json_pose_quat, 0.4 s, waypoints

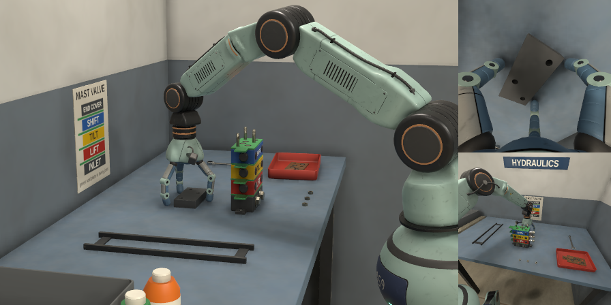R 395 -453 16, -1 0 -100, 92 -40 0, 107, tips 0 -62 147, 53 31 146, -53 31 147. Base. Camera 583 1232 505, -17 -96 -22, -98 17 0
{"arm": {"position": [0.395, -0.453, 0.016], "rotation": [0.000, -0.836, -0.549, 0.003], "gripper": 0.107, "thumb": [0.000, -0.062, 0.147], "index": [0.053, 0.031, 0.146], "middle": [-0.053, 0.031, 0.147]}, "base": [0.000, 0.000, 0.000]}

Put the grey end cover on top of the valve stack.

{"arm": {"gripper": 0.078, "thumb": [0.000, -0.050, 0.147], "index": [0.038, 0.022, 0.147], "middle": [-0.038, 0.022, 0.147]}}
